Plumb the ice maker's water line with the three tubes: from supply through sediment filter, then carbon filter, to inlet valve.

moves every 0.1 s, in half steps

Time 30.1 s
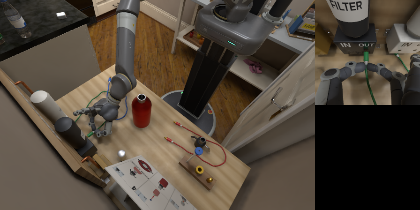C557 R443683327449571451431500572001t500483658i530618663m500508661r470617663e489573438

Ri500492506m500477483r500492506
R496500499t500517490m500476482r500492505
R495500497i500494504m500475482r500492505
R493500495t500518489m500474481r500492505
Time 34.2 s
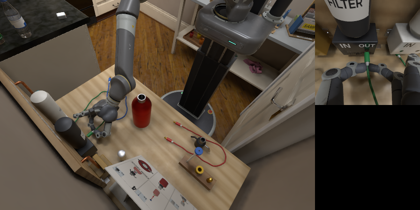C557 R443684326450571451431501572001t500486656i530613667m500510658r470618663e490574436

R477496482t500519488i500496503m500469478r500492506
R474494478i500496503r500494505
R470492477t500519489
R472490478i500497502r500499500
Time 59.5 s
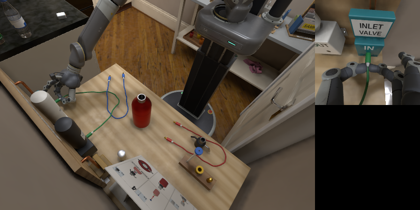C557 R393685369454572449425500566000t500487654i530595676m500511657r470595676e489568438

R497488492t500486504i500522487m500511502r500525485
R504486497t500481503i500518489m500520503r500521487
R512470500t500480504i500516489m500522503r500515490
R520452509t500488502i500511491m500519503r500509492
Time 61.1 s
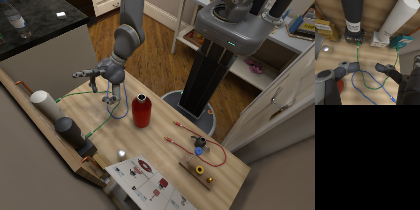C557 R456644349452581466426484565039t500468658i530625657m500530660r470625657e504512433

R615472459510500498500e534448436
R617478460510500498500e532458436
R617486462510502498500e531466432
R619492462510502496500e531472428
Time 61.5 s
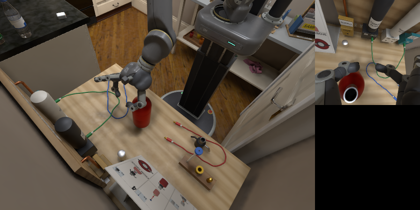C557 R479640342452583471426480564039t500468658i530625657m500530660r470625657e511502419

R620498466510502496500e526482427
R620504468510502496500e524492425
R619514470507502495500e520502422
R619520472507502495500e517510420
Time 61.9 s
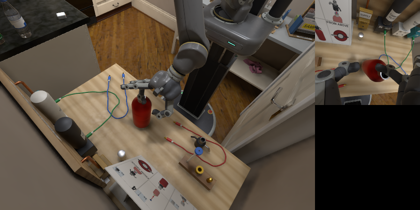C557 R508641335454586478427478564039t500468658i530625657m500530660r470625657e516500403

R620528476505500495500e515520417
R616532477505500493500e516528414
R614536479505502493500e518536412
R612540479503502493500e522544409
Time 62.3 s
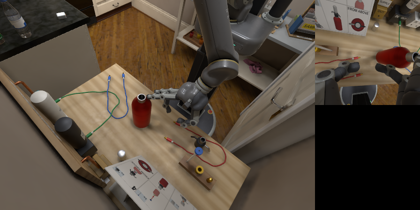C557 R534649330458589482427478565039t500468658i530625657m500530660r470625657e520506384

R612546481503502493500e527550408
R611550484503502493500e535554407
R609554484503502493500e538560411
R603556483503502493500e539566417
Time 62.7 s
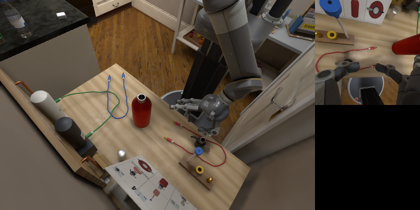C557 R556659327461591484427480565039t500468658i530625657m500530660r470625657e528518363

R593562485501500494500e538570425
R579562485501500494500e536568437
R553556489e525558455
R527544493
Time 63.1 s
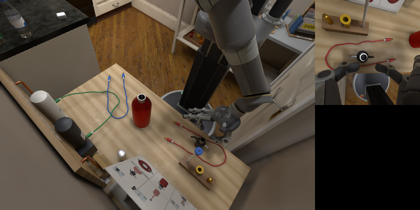C557 R573673323464592486427481566039t500468658i530625657m500530660r470625657e536533348

R510524496500500498500
hold
R498500500
hold
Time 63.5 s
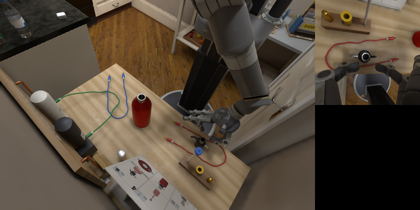C557 R574675323464592486427482566039t500468658i530625657m500530660r470625657e537536347

R498500498
R492502491
R487506484500500498500
R485516480
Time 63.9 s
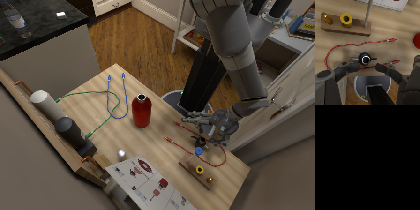C557 R572677321465593485427483566039t500468658i530625657m500530660r470625657e536536347

R483524481
R488528486e488528498
R495528493
R500524498
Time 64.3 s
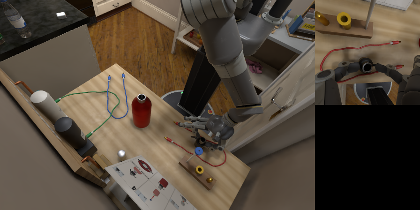C557 R570683318465593486427483566039t500468658i530625657m500530660r470625657e534542347

R500516500
R500508502
hold
R500500500
hold
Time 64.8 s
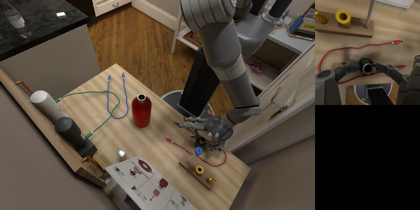C557 R570684318465593485427483566039t500468658i530625657m500530660r470625657e534544346

Rt500504500m500496500
Rt500505500m500495500
Rm500495500
Rt500503500m500495500
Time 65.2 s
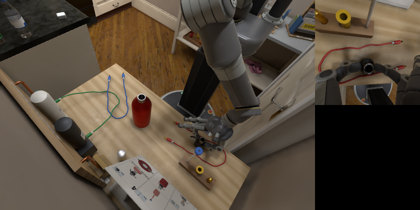C557 R570684318465593485427483566031t500472658i530625657m500526660r470625657e534544346

Rt500499500m500495500
Rm500498499
Rt500502498i500495504m500494497r500496504
Rt500506497i500493506m500491495r500493506
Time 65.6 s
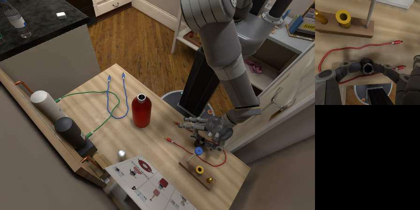C557 R570684318465593485427483566028t500471657i530622659m500523659r470623659e534544346

Ri500493506m500491496r500493506
Rt500508498i500492506m500491497r500492506
Ri500492506r500492506
Ri500492506m500491498r500492506
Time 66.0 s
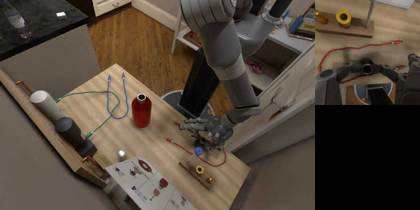C557 R570684318466593485427483566022t500475656i530613666m500520658r470613666e534544346

Ri500492505m500490497r500492505
R500498500t500506499i500492505m500489496r500492505
R500482500t500506498i500492505r500493504
R502464498i500492504r500493504
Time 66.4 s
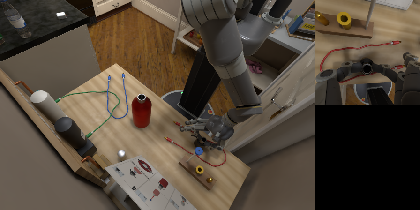C557 R570683318465593485427483566021t500475657i530605672m500519659r470605671e534542346

R510454484e503466508
R517456467i500496502r500495503
R524472451i500495502r500496502
R531488440
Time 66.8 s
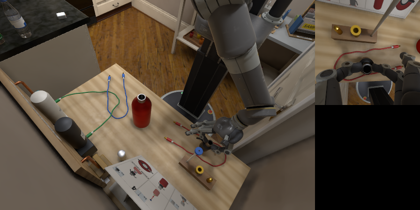C557 R574674310465593485427483566021t500475657i530597675m500519659r470598675e537536346

R533498440e527518479
R532500438e525522480
R532498438r500499500e529520479
R533498440e531520479
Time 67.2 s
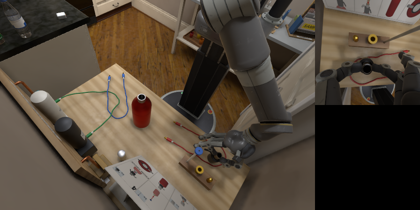C557 R582674296465593486427482566021t500475657i530595676m500519659r470597676e544540342

R533500440e529520481
R532500438r500498501e531522481
R533502440e533526480
R531508442e535532480
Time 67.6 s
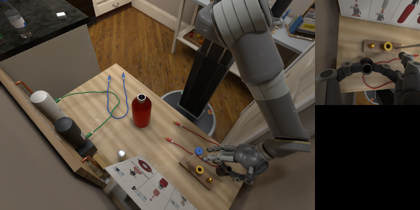C557 R588674284465593486427482566021t500475657i530595676m500519659r470595676e551545337

R521526458
R512536474
R506536489
R502530498
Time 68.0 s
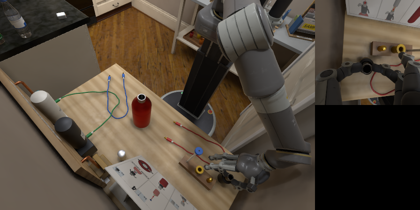C557 R591681277465593486427482566021t500475657i530595676m500519659r470594677e556553334

R500518500
R500508500
R500502500
R500502502
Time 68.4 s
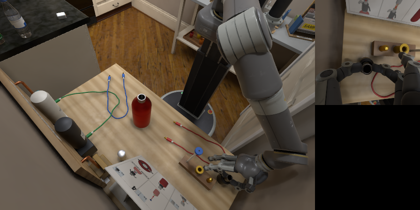C557 R592684277465593485427483566021t500475657i530595676m500520659r470594677e557555333

hold
hold
hold
Rt500503499m500494498
Rt500500501m500499500
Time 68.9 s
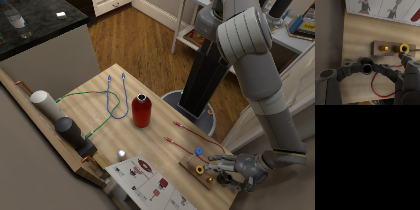C557 R592684277465593485427483566021t500475657i530595676m500520659r470594677e557555333

Rt500498500m500501500
Rt500497500m500502500
Rt500495500m500503500
Rt500492501i500509496m500508500r500509496
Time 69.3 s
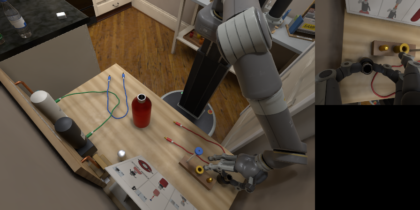C557 R592684277465593485427483566026t500473657i530595676m500522660r470594677e557555333

Rt500492501i500517491m500508500r500517491
Rt500492502i500517490r500517490
Rt500496501i500516489m500502500r500514490
Rt500501500i500514489r500513491
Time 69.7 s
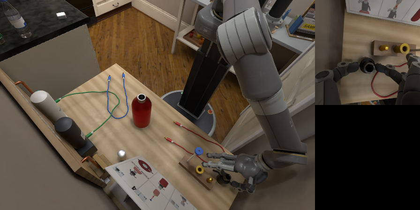C557 R592684277465593485427483566041t500465658i530613666m500530660r470612667e557555333

Ri500511492r500512491
Ri500507494
Rr500504496
hold
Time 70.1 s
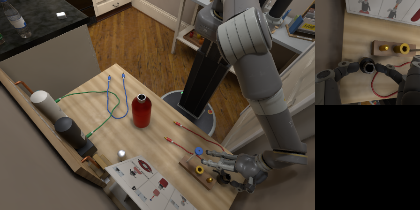C557 R592684277465593485427483566039t500467658i530622660m500530660r470623658e557555333

Ri500505496r500501499
Ri500505496
R500494500
R500488500
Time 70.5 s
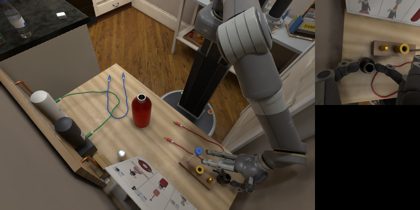C557 R592684277465593485427483566039t500467658i530624658m500530660r470625657e557555334

R498478500
R498466500e489480506
R500458502
R500454502
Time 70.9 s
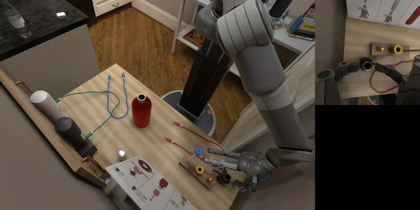C557 R591677277465593485426483566039t500467658i530624657m500530660r470624657e555550335

R500464500
hold
hold
hold
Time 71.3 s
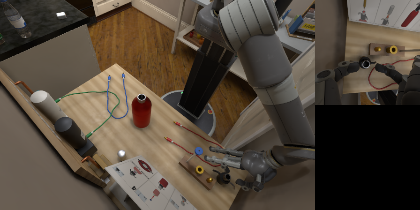C557 R591672277465593485427483566039t500467658i530625657m500530660r470624657e555547335

hold
R499464506500506498500t500497500m500504500
R496430513501514496500e485450517
R476408516505530493500e472438527
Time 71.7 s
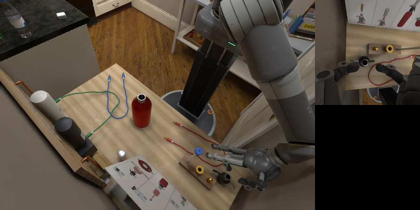C557 R591667278466593486429484568042t500466658i530625657m500532660r470624657e553541337

R452402514508548487500e461436535
R431410509509564480500e448444543
R414426506509574478500e439460547
R403440502506576477500e433472550
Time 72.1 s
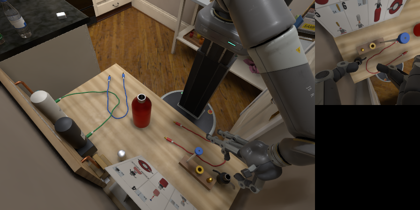C557 R580648281475597503459487590046t500465658i530625657m500534660r470624657e542529346

R399452501502576475500e428482554
R389466504498576474500
R380480512493572473500
R379494526492562475500
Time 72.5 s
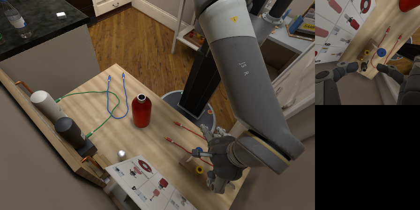C557 R558638282498599510513490599046t500465658i530625657m500534660r470624657e526525360

R381506540488554478500
R389518551487544480500
R394524558485536482500e422514606
R397530562486532486500e428522607
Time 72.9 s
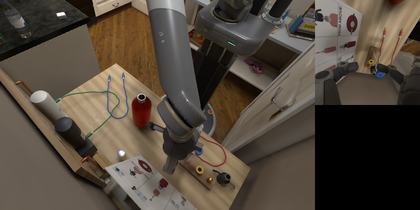C557 R530641292518598496551494586046t500465658i530625657m500534660r470624657e508526382

R401536563484528486500e439526607
R405546562484524488500e448536600
R410556557486522490500
R418572542487518492500
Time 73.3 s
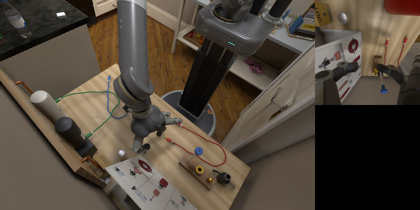C557 R508651305525595480567498574046t500465658i530625657m500534660r470624657e496534403

R429584526489514494500
R446584505493508497500
R462576490496504501500
R477562484
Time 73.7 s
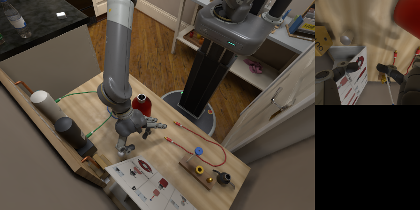C557 R496669308527593473572500570046t500465658i530625657m500534660r470624657e491551408

R483544485500502502500
R488528488
R492518491
hold
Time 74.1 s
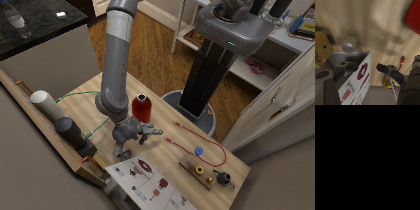C557 R493676305526593473572500569046t500465658i530625657m500534660r470624657e491557404

R500502500
hold
hold
hold
hold
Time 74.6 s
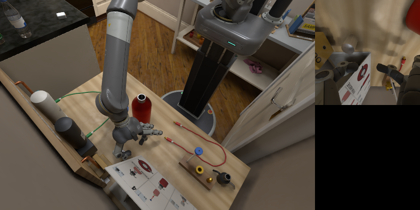C557 R493677305526593473572500569046t500465658i530625657m500534660r470624657e491557404

R507498493
R512498488
R517500483
R519500483
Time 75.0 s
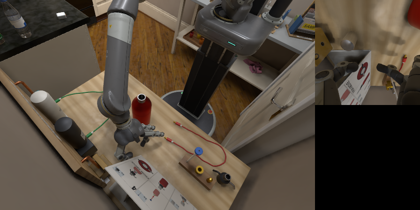C557 R495677302526593473572500569046t500465658i530625657m500534660r470624657e492557402

R519500483
R521498482
R521500482
R517500483
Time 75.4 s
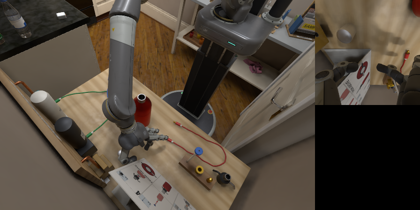C557 R499676299525593473573500569046t500465657i530625657m500534660r470624657e493556398

R514500486
R511500490t500499501
R507500495
hold
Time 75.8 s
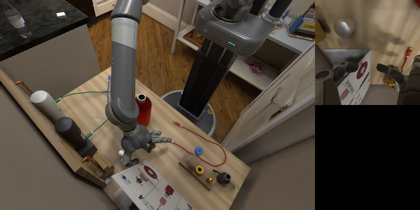C557 R502676297525593473573500569046t500464658i530625657m500534660r470624657e493556396

hold
hold
hold
R482498511503488504500
R462498518506474511500
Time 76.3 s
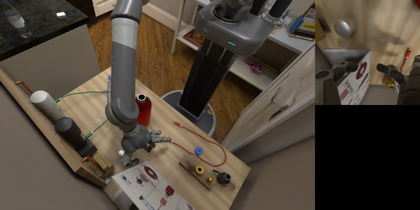C557 R501676297525593474570501572047t500464658i530625657m500534660r470624657e493557396

R454500518507462517500
R455502511506452523500
R457504509505446528500
R459506507503446530500
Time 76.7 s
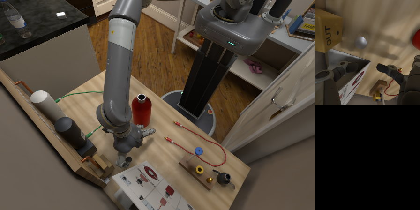C557 R491677300518597484545506589047t500464658i530625657m500534660r470624657e494557393

R458508505501450528500
R462510502498454525500e500508498
R470510503497464519500
R478508502498476512500
